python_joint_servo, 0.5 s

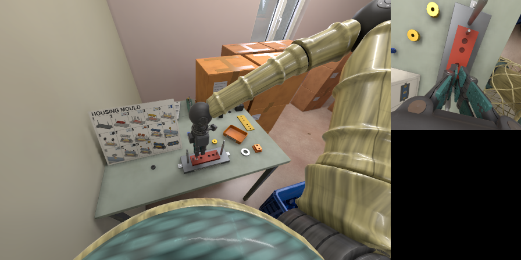R joints 130 39 47 139 101 58 -8, 479 -120 96, 0 0 -100, -100 -5 0, 6. Torso joints 574. Base. Head -13 46. Camera 128 -19 624, 68 -16 -72, -23 -97 0
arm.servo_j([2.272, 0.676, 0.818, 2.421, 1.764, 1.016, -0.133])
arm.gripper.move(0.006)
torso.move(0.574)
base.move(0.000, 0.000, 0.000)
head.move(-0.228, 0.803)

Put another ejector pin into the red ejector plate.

arm.servo_j([2.277, 0.677, 0.820, 2.422, 1.769, 1.018, -0.134])
arm.gripper.move(0.023)
